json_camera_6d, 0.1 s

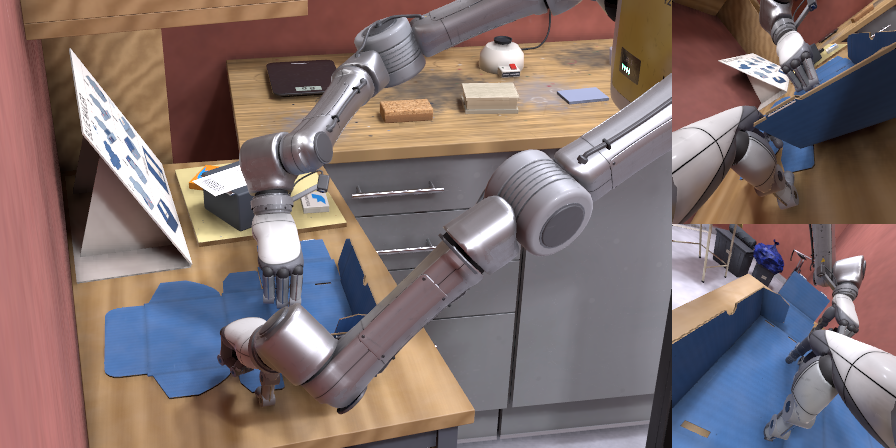R -74 130 1651, 0 88 47, 14 46 -87, 65, tips 10 -5 134, 16 106 136, 7 47 80, -11 44 71. L -118 221 1493, -14 73 66, 49 63 -60, 24, tips 15 -23 122, 17 -79 123, 7 -47 80, -11 -43 71. Base. Camera 911, -1 -88 -47
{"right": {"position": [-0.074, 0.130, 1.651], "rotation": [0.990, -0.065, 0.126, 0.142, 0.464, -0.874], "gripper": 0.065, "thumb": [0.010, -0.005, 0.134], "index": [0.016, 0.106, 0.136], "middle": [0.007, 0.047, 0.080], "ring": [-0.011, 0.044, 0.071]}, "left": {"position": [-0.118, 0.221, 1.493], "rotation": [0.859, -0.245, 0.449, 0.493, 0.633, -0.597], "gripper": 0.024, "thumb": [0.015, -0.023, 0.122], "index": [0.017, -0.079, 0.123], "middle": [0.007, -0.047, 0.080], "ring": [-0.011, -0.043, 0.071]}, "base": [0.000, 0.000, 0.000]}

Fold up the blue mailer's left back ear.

{"right": {"position": [-0.072, 0.148, 1.663], "rotation": [0.990, -0.074, 0.120, 0.141, 0.490, -0.860], "gripper": 0.051, "thumb": [0.012, 0.007, 0.135], "index": [0.017, 0.099, 0.137], "middle": [0.007, 0.047, 0.081], "ring": [-0.011, 0.043, 0.072]}, "left": {"position": [-0.119, 0.221, 1.498], "rotation": [0.860, -0.245, 0.448, 0.492, 0.634, -0.597], "gripper": 0.024, "thumb": [0.015, -0.023, 0.123], "index": [0.016, -0.079, 0.123], "middle": [0.007, -0.047, 0.080], "ring": [-0.011, -0.043, 0.070]}, "base": [0.000, 0.000, 0.000]}
